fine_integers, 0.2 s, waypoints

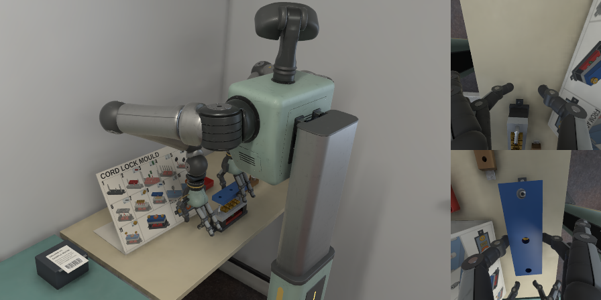R 303 -124 141, -1 -1 -100, -99 -10 1, 49, tips 0 -35 144, 23 87 141, 0 32 146, -23 78 145. L 295 87 94, 0 0 -100, 100 9 0, 42, tips 0 30 145, 23 -102 129, 0 -29 147, -23 -100 131. Base. Camera -600 1012 1018, 58 -69 -44, -74 -67 8
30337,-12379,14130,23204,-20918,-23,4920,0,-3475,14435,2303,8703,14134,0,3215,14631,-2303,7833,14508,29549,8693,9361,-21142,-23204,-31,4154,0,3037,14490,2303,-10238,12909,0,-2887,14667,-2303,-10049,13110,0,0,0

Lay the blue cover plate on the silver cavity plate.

30294,-12390,13253,23220,-20903,-58,3461,0,-689,13562,2303,8785,14075,0,-726,13005,-2303,7798,14524,29563,8686,9392,-21138,-23204,-35,4169,0,3071,14482,2303,-10198,12951,0,-2898,14661,-2303,-10323,12841,-14,-42,2
